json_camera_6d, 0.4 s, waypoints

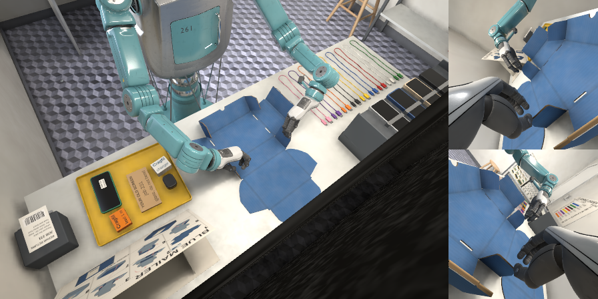R 38 62 900, 24 54 81, 85 -52 9, 12, tips 17 42 120, 21 69 125, 4 69 125. L 246 -68 989, -8 73 67, 70 -44 57, 12, tips 17 -42 120, 21 -70 126, 4 -70 126. Base. Camera 890, 6 -49 -87
{"right": {"position": [0.038, 0.062, 0.900], "rotation": [-0.468, -0.666, 0.581, 0.851, -0.517, 0.093], "gripper": 0.012, "thumb": [0.017, 0.042, 0.120], "index": [0.021, 0.069, 0.125], "middle": [0.004, 0.069, 0.125]}, "left": {"position": [0.246, -0.068, 0.989], "rotation": [-0.713, -0.517, 0.473, 0.696, -0.440, 0.567], "gripper": 0.012, "thumb": [0.017, -0.042, 0.120], "index": [0.021, -0.070, 0.126], "middle": [0.004, -0.070, 0.126]}, "base": [0.000, 0.000, 0.000]}

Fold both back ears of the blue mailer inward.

{"right": {"position": [0.011, 0.092, 0.913], "rotation": [-0.467, -0.669, 0.579, 0.851, -0.518, 0.088], "gripper": 0.029, "thumb": [0.015, 0.025, 0.125], "index": [0.021, 0.069, 0.125], "middle": [0.004, 0.069, 0.125]}, "left": {"position": [0.271, -0.071, 1.024], "rotation": [-0.713, -0.519, 0.471, 0.695, -0.438, 0.570], "gripper": 0.029, "thumb": [0.015, -0.024, 0.124], "index": [0.021, -0.070, 0.126], "middle": [0.004, -0.070, 0.125]}, "base": [0.000, 0.000, 0.000]}
